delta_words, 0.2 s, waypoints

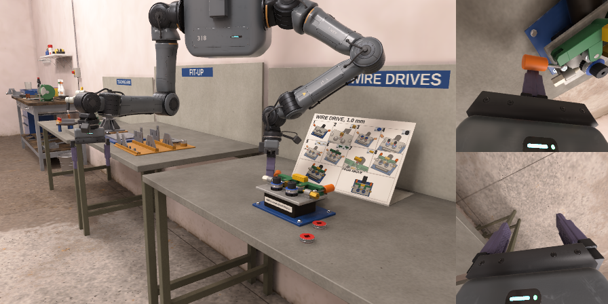R -472 305 1250, 0 100 -4, -92 -2 -40, 94. L 146 360 1282, -8 97 -22, -16 -23 -96, 0. Base. Camera 442, 0 21 98, 100 1 0

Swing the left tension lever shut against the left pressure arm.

R right 0 L right 23 away 1 tipaway 0 B500500500
